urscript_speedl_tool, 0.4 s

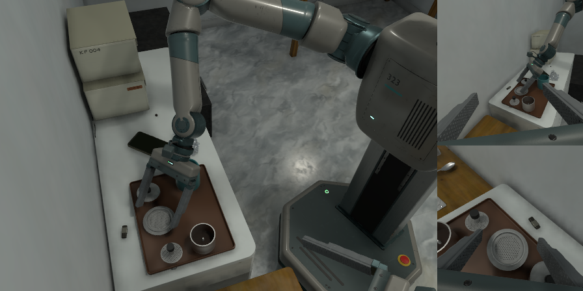R -162 858 505, -35 75 -56, -85 0 53, 109. L 125 598 233, -77 31 56, 59 -1 81, 128. Camera 913, 0 75 66, 100 -1 0

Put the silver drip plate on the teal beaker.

speedl(in_tool([-0.023, -0.001, 0.027, 0.00, 0.00, 0.00]), a=5) # right
rq_move(38) # right
speedl(in_tool([-0.034, 0.000, 0.012, 0.00, 0.00, 0.00]), a=5) # left
rq_move(0) # left
